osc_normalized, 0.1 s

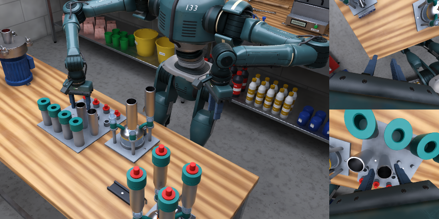R 458 -244 119, 0 0 -100, 48 -88 0, 55. L 357 322 306, 0 0 -100, -62 -79 0, 38. Base. Camera 1140 658 949, -65 -45 -61, -59 81 4

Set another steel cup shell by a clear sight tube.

[0.001, 0.000, -0.022, 0.000, 0.000, 0.000, -0.01, 0.000, 0.000, 0.000, 0.000, 0.000, 0.000, 0.31, 0.000, 0.000, 0.000]
